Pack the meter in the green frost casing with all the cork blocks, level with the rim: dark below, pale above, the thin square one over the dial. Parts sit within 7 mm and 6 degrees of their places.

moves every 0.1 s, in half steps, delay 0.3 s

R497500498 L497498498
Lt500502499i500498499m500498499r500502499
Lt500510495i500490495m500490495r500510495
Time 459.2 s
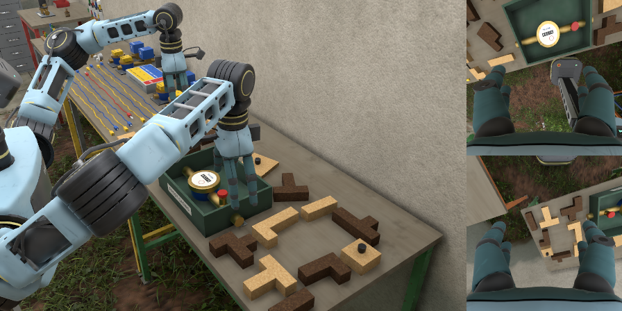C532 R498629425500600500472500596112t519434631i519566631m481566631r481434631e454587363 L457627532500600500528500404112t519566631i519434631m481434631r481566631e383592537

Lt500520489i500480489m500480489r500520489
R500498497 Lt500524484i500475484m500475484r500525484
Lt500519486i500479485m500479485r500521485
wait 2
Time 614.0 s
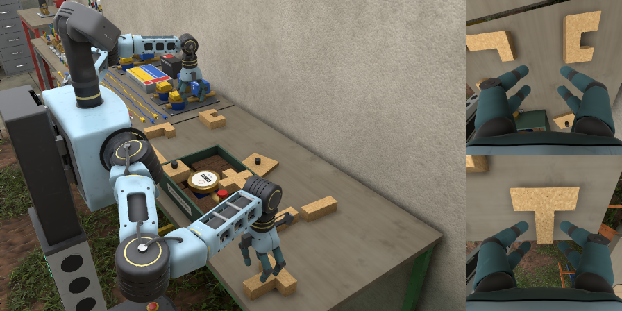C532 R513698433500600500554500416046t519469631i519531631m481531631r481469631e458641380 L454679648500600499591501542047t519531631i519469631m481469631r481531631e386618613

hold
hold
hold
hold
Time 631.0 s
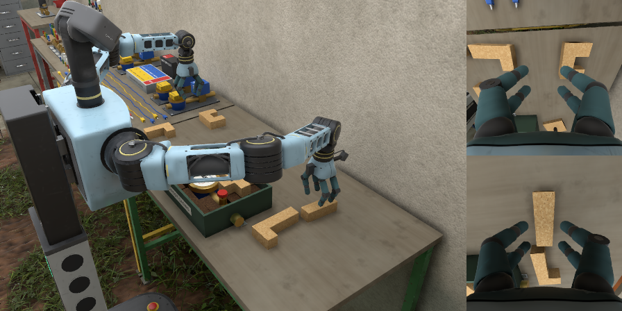C532 R560700504499600500547500412046t519469631i519531631m481532631r481469631e512629445 L452678654500600500587500549047t519531631i519469631m481469631r481531631e387617613

hold
R498504499
hold
hold
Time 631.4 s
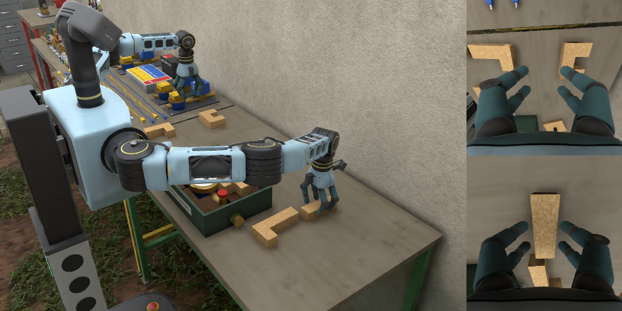C532 R560708504500600499548500412046t519469631i519531631m481532631r481469631e513633448 L452678654500600500587500549047t519531631i519469631m481469631r481531631e387617613

hold
Rt500505500i500495500m500495500r500504500
hold
Rt500505500i500495500r500504500
Rt500505500i500495500m500495500r500504500
Rt500504500i500495500m500495500r500504500
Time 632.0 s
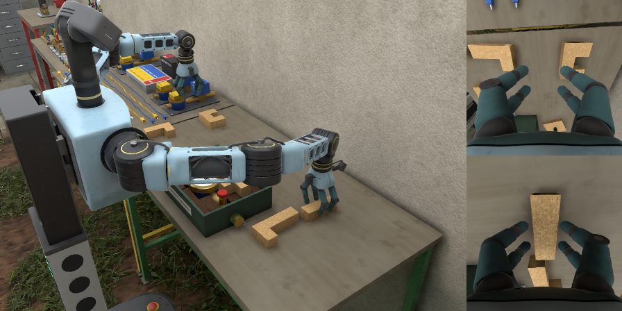C532 R560708504500600499548500412043t519471631i519530631m481530631r481470631e513633448 L452678654500600500587500549047t519531631i519469631m481469631r481531631e387617613

Rr500504500
Ri500498500m500499500r500501500
Rt500511496i500484495m500486495r500514496
Rt500519493i500472489m500473489r500526490
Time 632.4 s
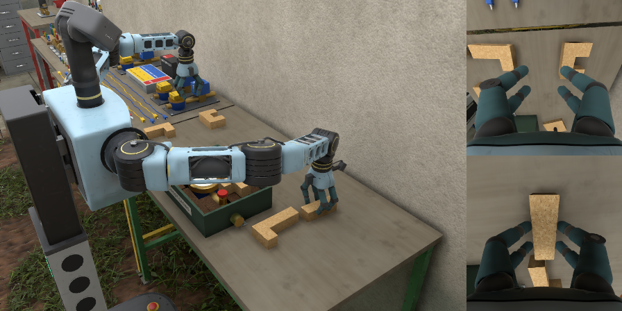C532 R560708504500600499548500412034t519475631i519526631m481526631r481474631e513633448 L452678654500600500587500549047t519531631i519469631m481469631r481531631e387617613

Rt500521492i500469486m500470487r500529488
Rt500518493i500472488m500473489r500525490
Rt500517494i500473489m500475490r500524491
Rt500516495i500474490m500476491r500523492
Ri500475490r500522492
Rt500515495
Ri500476491m500477492
R497492498r500521493
R497464498
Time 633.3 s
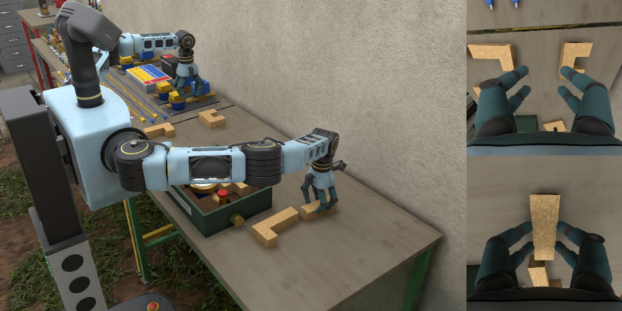C532 R560708504500600499548500412031t519477630i519524631m481524630r481476630e513633448 L452678654500600500587500549047t519531631i519469631m481469631r481531631e387617613

R490432503500506500500e498462493
R466408522500524500500
R432402543500544500500
R404408563502562501500
R387420572502572501500
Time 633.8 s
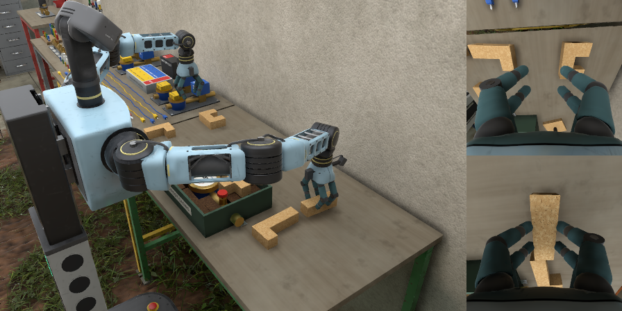C532 R559700505500600500545500410031t519477630i519524631m481524631r481476630e512628446 L452678654500600500587500549047t519531631i519469631m481469631r481531631e387617613

R376438579502580501500
R370456584499584502500
R367472587499586502500
R363484589500588503500e488472569
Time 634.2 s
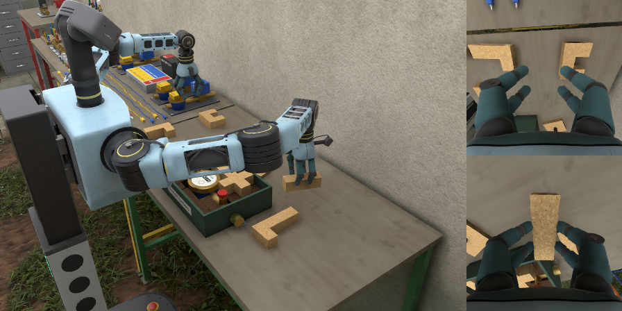C532 R542686517501600500508500400031t519477630i519524631m481524631r481476630e512620446 L452678654500600500587500549047t519531631i519469631m481469631r481531631e387617613

R363490589502588501500
R363492589502588501500
R365494588502588501500
R374498582502584501500
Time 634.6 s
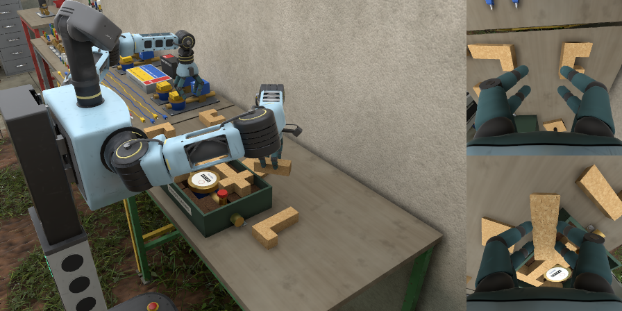C532 R523682530501600500465500406031t519477630i519524631m481524631r481476630e511616453 L452678654500600500587500549047t519531631i519469631m481469631r481531631e387617613

R398508563502566501500
R432516543502544501500
R464520520500524503500
R485516506
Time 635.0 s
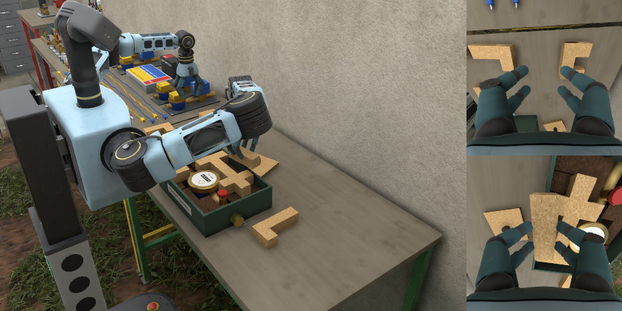C532 R502682544501600500425501434031t519477630i519524631m481524631r481476630e507612467 L452678654500600500587500549047t519531631i519469631m481469631r481531631e387617613

R496510499
R498504496502500501500
R500500497
hold
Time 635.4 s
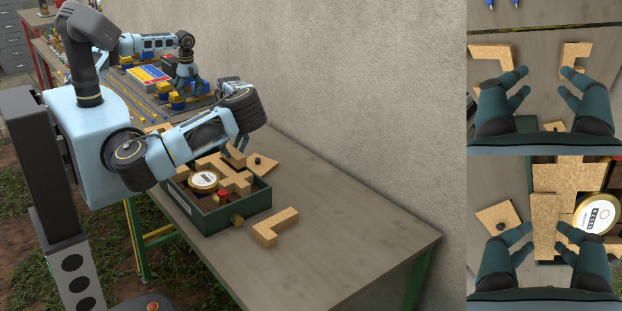C532 R495685548500600500416500446031t519477630i519524631m481524631r481476630e504613474 L452678654500600500587500549047t519531631i519469631m481469631r481531631e387617613

hold
hold
hold
R501498496
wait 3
R498502496500498500500t500514496m500478492
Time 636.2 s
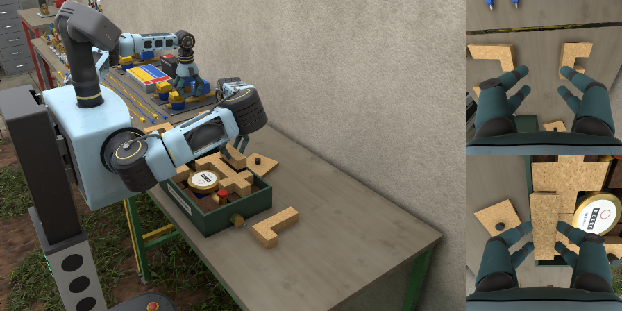C532 R495685548500600500416500445031t519477630i519524631m481524631r481476630e504613474 L452678654500600500587500549047t519531631i519469631m481469631r481531631e387617613

R498508496499498502500
R498516496
R500522497
R500520497
R500516497
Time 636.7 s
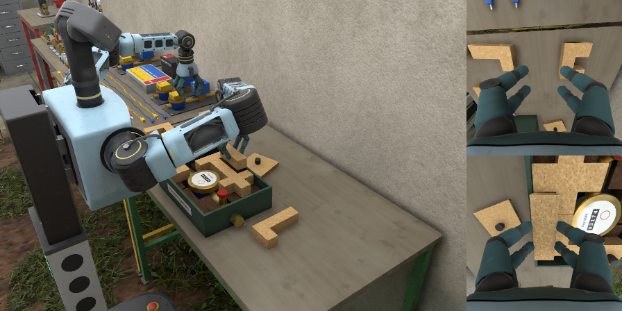C532 R495685548499600500417499445031t519477631i519524631m481524630r481476630e504614474 L452678654500600500587500549047t519531631i519469631m481469631r481531631e387617613

hold
hold
Ri500477491r500520493
hold
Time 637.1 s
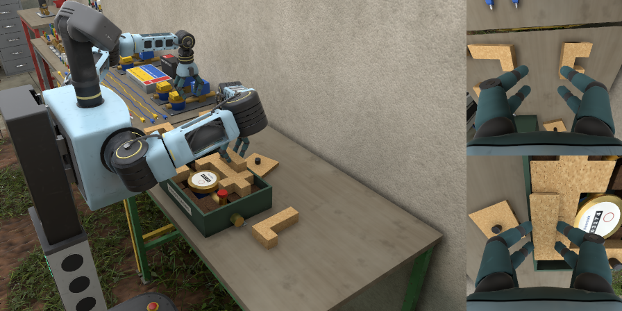C532 R495689548499600499417499445031t519477631i519524631m481524630r481476630e505615474 L452678654500600500587500549047t519531631i519469631m481469631r481531631e387617613

hold
R500514497498498499500
R500526497497498500500
R500526497
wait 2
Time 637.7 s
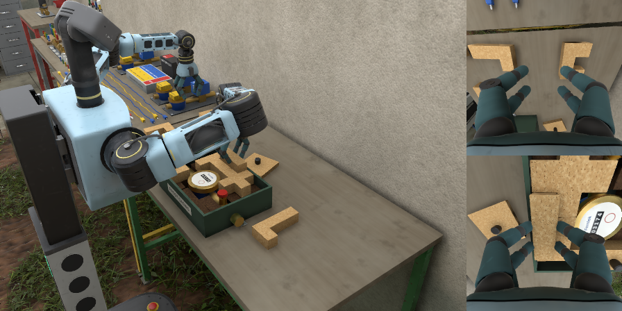C532 R495690548499600499417499444031t519477631i519524631m481523630r481476630e504616475 L452678654500600500587500549047t519531631i519469631m481469631r481531631e387617613

hold
hold
Rt500507498i500488496m500489497r500511497
Rt500501500i500501500m500501500r500499500
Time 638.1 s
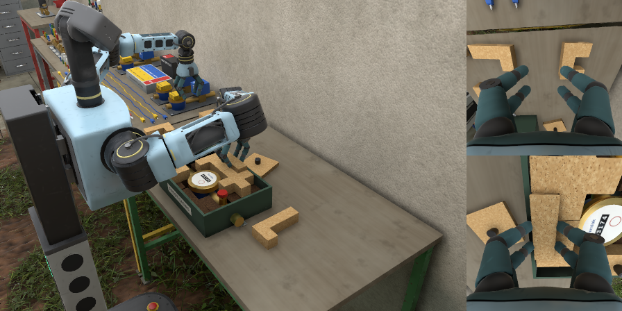C532 R495693548499600498417498444031t519477631i519524631m481523630r481476630e504617476 L452678654500600500587500549047t519531631i519469631m481469631r481531631e387617613

Rt500498500i500502500m500502500r500498500
Rt500496500i500504500m500504500r500496500
Rt500495500i500504500m500504500r500496500
Ri500503500
Rt500497500
Ri500501500r500498500
Rm500501500
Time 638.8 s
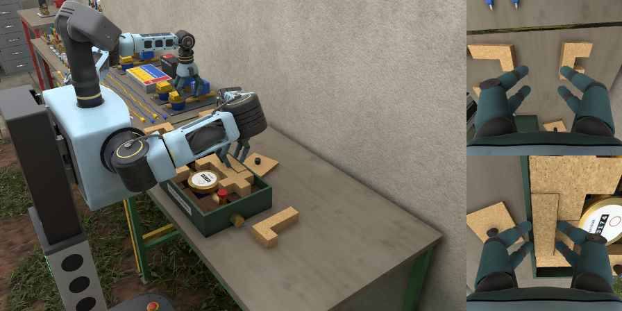C532 R495693548499600498417498444040t519472631i519529631m481528631r481472630e504617476 L452678654500600500587500549047t519531631i519469631m481469631r481531631e387617613

Rt500499500i500501500
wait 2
R500466497
R498440496m500501500
R497440498
R498464496
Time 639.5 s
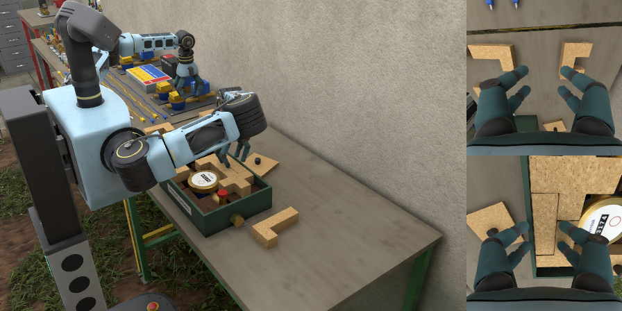C532 R495693548499600498417498444044t519470631i519530631m481530631r481470630e504617476 L452678654500600500587500549047t519531631i519469631m481469631r481531631e387617613

hold
hold
hold
hold
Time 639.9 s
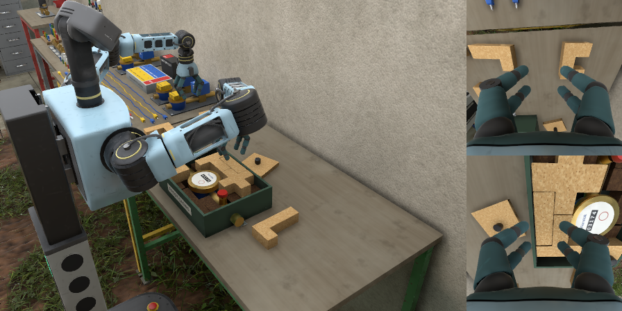C532 R495685548499600498417498444044t519470631i519530631m481530631r481470630e504614474 L451678654500600500587500549047t519531631i519469631m481469631r481531631e387617613

R516502467500476500500t500499500i500501500m500501500r500499500
R532506432501450498500e522494439
R553508392503422500500
R564510368502404501500
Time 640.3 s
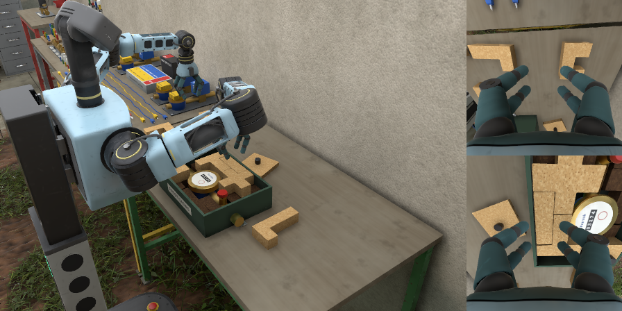C532 R495685548499600498417498444044t519470631i519530631m481530631r481470630e504614474 L452678654500600500587500549047t519531631i519469631m481469631r481531631e387617613

R571512355502394501500
R573514352500390500500
R573514349500388500500
R573516349500388500500
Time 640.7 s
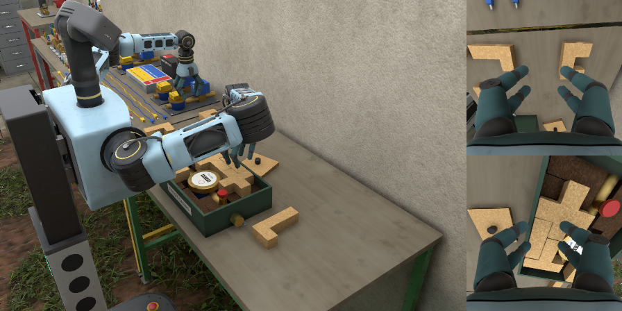C532 R504686531500600499449499414046t519469631i519531631m481531631r481469630e510614454 L452678654500600500587500549047t519531631i519469631m481469631r481531631e387617613

R570526352498392499500e478530367
R566536362498398499500e472530388
R552544389498420499500
R538542421498442499500
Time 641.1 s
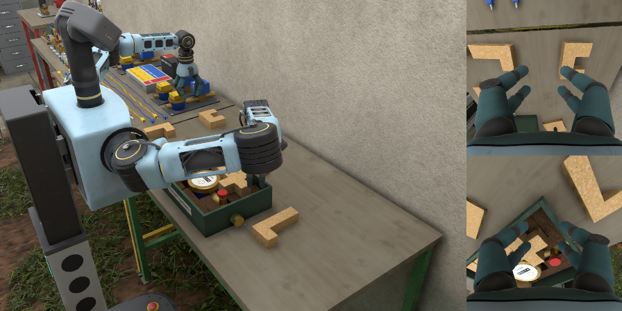C532 R516689507500600500510500401046t519469631i519531631m481531631r481469630e509619429 L452678654500600500587500549047t519531631i519469631m481469631r481531631e387617613

R523534454498466499500
R511522476498480499500
R504510488
hold
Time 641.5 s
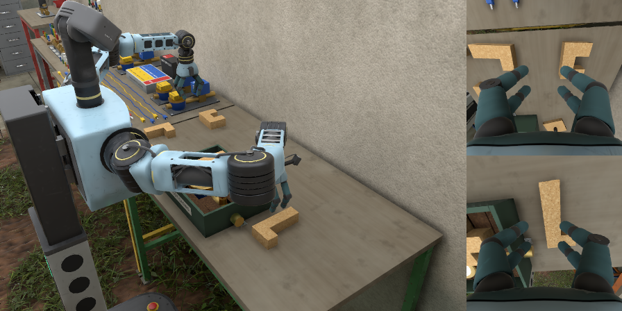C532 R524695491500600500550500413046t519469631i519531631m481531631r481469630e506623418 L452678654500600500587500549047t519531631i519469631m481469631r481531631e387617613

hold
hold
hold
hold
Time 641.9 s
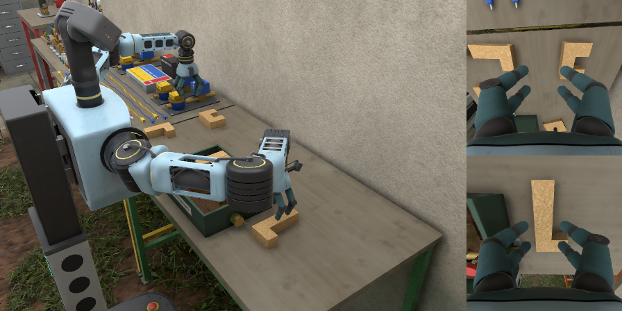C532 R526698488501600500557499418046t519469631i519531631m481531631r481469630e505624416 L452678654500600500587500549047t519531631i519469631m481469631r481531631e387617613

hold
R497500500
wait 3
R497524500502500501500
R497548500
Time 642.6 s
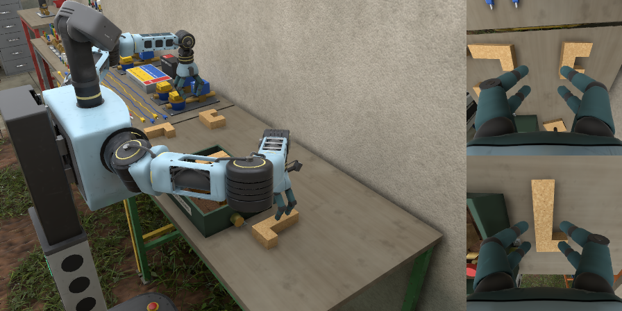C532 R526698488501600500557499418046t519469631i519531631m481531631r481469630e505624416 L452678654500600500587500549047t519531631i519469631m481469631r481531631e387617613

R497560500
R497556500
R496536499
R497518498
hold
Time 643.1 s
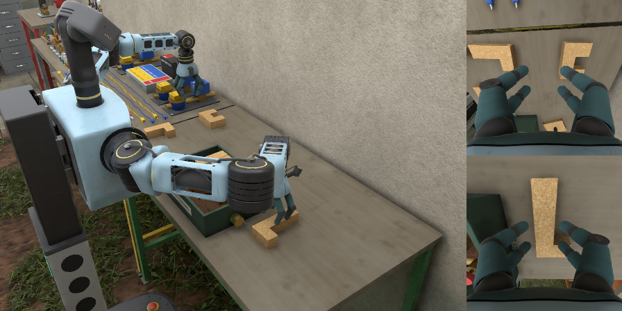C532 R526705488500600500557500418046t519469631i519531631m481531631r481469630e506626418 L452678654500600500587500549047t519531631i519469631m481469631r481531631e387617613

hold
hold
Rt500504500i500495500m500496500r500504500
hold
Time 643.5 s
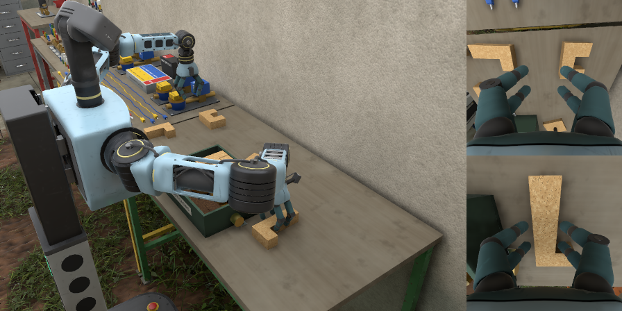C532 R526708488500600500557500418046t519469631i519531631m481531631r481469630e506627418 L452678654500600500587500549047t519531631i519469631m481469631r481531631e387617613

Rt500504500m500496500
Rt500504500i500495500m500496500r500504500
Rt500504500i500495500m500496500r500504500
Rt500504500m500496500
Rt500505499i500492498m500493499r500507499
